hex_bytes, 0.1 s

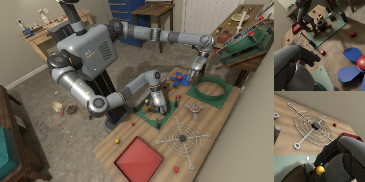R 26 685 461, 0 100 -1, 12 -1 -99, 15, tips 18 33 122, 25 63 123, 6 66 124, -13 40 64. L 274 637 673, 1 100 0, 68 0 73, 96, tips 17 13 122, 29 -106 123, 6 -107 125, -13 -40 67. Base. Camera 731, -15 72 68, 98 20 0

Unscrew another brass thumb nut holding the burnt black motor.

8007F88027FE80358CFFF8028167F77FF7EA8058007EC8008008007F48067FC804800800800000800800800800800800800800800800800800800800800
